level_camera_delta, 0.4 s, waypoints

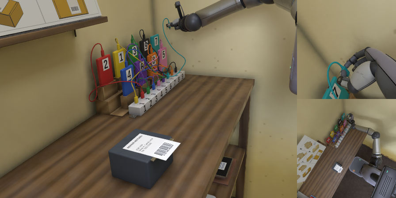R 79 168 1294, -80 22 55, 57 -1 82, 2, tips 15 29 91, 15 48 92, 6 38 53, -8 36 47. Base. Camera 419, -3 38 93, 100 8 0

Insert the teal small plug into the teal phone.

R430518532504497506499t502514493i503487492m500500500r500499502 B500500500
